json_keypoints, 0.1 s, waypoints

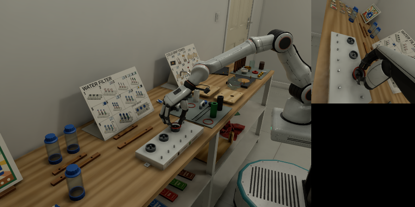R 667 429 862, 0 0 -100, 78 62 0, 36, tips 21 36 176, 33 91 177, 9 96 178, -15 61 79, -31 60 73. Base. Camera 322 1490 1517, 35 -83 -44, -92 -39 0
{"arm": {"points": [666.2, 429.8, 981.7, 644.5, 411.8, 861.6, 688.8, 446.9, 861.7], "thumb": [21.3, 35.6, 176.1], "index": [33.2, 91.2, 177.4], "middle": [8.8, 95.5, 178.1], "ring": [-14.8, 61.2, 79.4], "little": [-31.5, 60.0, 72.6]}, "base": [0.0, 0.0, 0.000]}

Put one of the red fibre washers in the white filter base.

{"arm": {"points": [664.1, 429.0, 970.2, 648.3, 415.7, 850.1, 681.4, 441.4, 850.2], "thumb": [22.4, 50.5, 172.7], "index": [32.5, 86.4, 176.1], "middle": [8.5, 86.8, 175.1], "ring": [-15.1, 61.8, 79.0], "little": [-30.3, 59.0, 73.2]}, "base": [0.1, 0.4, 0.000]}
